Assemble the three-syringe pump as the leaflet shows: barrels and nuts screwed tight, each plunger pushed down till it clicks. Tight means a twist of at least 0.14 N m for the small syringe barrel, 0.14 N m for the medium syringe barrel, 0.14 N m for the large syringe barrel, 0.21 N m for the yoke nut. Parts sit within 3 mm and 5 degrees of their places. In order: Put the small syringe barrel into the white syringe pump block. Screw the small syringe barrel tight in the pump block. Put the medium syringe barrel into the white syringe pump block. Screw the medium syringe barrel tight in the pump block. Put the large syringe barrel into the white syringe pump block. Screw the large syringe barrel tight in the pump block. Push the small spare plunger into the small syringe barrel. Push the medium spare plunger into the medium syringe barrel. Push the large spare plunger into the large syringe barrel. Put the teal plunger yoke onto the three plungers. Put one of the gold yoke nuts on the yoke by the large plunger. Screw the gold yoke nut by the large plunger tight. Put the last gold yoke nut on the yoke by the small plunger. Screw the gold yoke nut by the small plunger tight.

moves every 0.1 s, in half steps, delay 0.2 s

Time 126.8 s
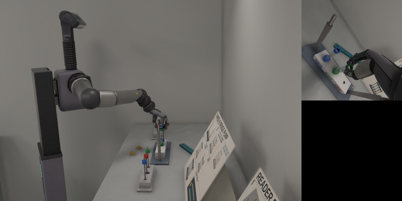C512 R508615625498600500600502495015t512527604i520553605m505556605r492534551e436561569

R500496500498610496500t503508498m500497499r500501498
R500496503498584499500t504509498
R500496503498550499500t506511497i499495498m500497499r500501499
Rt507512496i499494498r500501499
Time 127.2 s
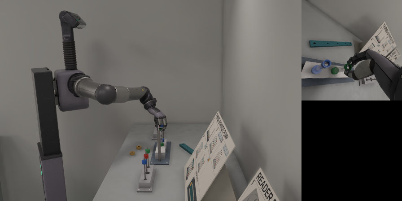C512 R508615624500600501571501430015t510526604i520554605m505553604r492535548e452558577

hold
Rt508511497
hold
Rt508510497
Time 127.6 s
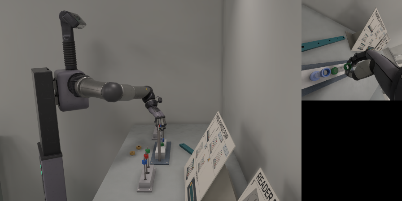C512 R508615624500600500554500416013t509527604i520554605m505552604r492536547e456557580

Rt503505499i500498500m500499500
Rt500499500i500501500m500501500
Rt500498500i500502500m500502500
Rt501497500i500503500m500503500
Ri500503500m500503500
Ri500501500
hold
